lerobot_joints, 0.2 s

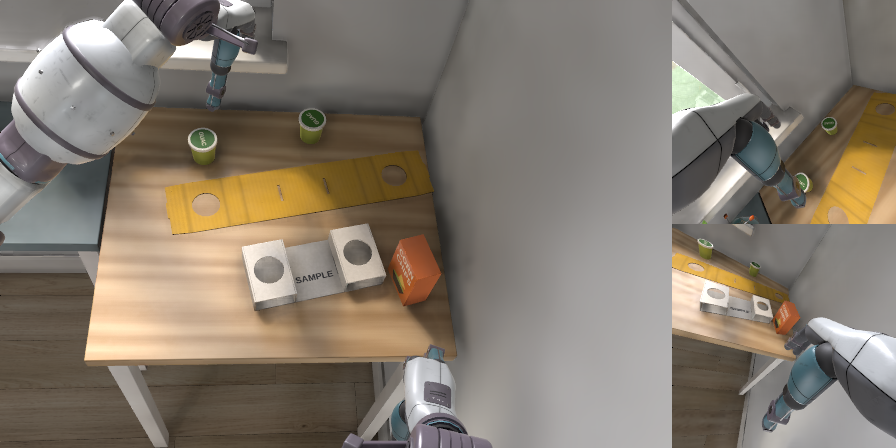R joints -18 23 22 143 31 -84 5, 359 -363 147, 0 0 -100, 100 1 0, 119, tips 21 -13 152, 30 129 154, 6 129 154. L joints 49 13 -30 97 14 -95 30, 765 61 267, 0 0 -100, -100 1 0, 83, tips 21 13 152, 22 -127 153, 9 -54 93. Torso joints 568. Base. Camera 74 -228 1051, 52 5 -86, 29 -95 12
{"right_j1.pos": -18.3, "right_j2.pos": 22.7, "right_j3.pos": 22.2, "right_j4.pos": 142.7, "right_j5.pos": 30.6, "right_j6.pos": -83.7, "right_j7.pos": 5.1, "right_grip.pos": 100, "right_thumb_x.pos": 21.3, "right_thumb_y.pos": -13.1, "right_thumb_z.pos": 152.1, "right_index_x.pos": 29.9, "right_index_y.pos": 129.0, "right_index_z.pos": 153.8, "right_middle_x.pos": 5.7, "right_middle_y.pos": 129.5, "right_middle_z.pos": 154.5, "left_j1.pos": 49.1, "left_j2.pos": 12.8, "left_j3.pos": -29.6, "left_j4.pos": 96.7, "left_j5.pos": 14.1, "left_j6.pos": -94.8, "left_j7.pos": 30.0, "left_grip.pos": 70, "left_thumb_x.pos": 21.5, "left_thumb_y.pos": 13.2, "left_thumb_z.pos": 152.0, "left_index_x.pos": 21.7, "left_index_y.pos": -126.6, "left_index_z.pos": 153.2, "left_middle_x.pos": 8.7, "left_middle_y.pos": -54.0, "left_middle_z.pos": 93.3, "t1.pos": 568.5, "forward.pos": 0.0, "left.pos": 0.0, "turn_left.pos": 0.0}

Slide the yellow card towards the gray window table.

{"right_j1.pos": -10.5, "right_j2.pos": 24.8, "right_j3.pos": 15.3, "right_j4.pos": 138.9, "right_j5.pos": 29.3, "right_j6.pos": -85.5, "right_j7.pos": 5.7, "right_grip.pos": 88, "right_thumb_x.pos": 21.3, "right_thumb_y.pos": -3.1, "right_thumb_z.pos": 153.1, "right_index_x.pos": 29.9, "right_index_y.pos": 120.0, "right_index_z.pos": 154.8, "right_middle_x.pos": 5.7, "right_middle_y.pos": 119.5, "right_middle_z.pos": 154.5, "left_j1.pos": 47.0, "left_j2.pos": 14.6, "left_j3.pos": -28.8, "left_j4.pos": 98.8, "left_j5.pos": 16.4, "left_j6.pos": -92.8, "left_j7.pos": 27.6, "left_grip.pos": 57, "left_thumb_x.pos": 21.5, "left_thumb_y.pos": 4.2, "left_thumb_z.pos": 153.0, "left_index_x.pos": 21.7, "left_index_y.pos": -111.6, "left_index_z.pos": 154.2, "left_middle_x.pos": 8.8, "left_middle_y.pos": -54.0, "left_middle_z.pos": 93.1, "t1.pos": 568.5, "forward.pos": 0.0, "left.pos": 0.0, "turn_left.pos": 0.0}
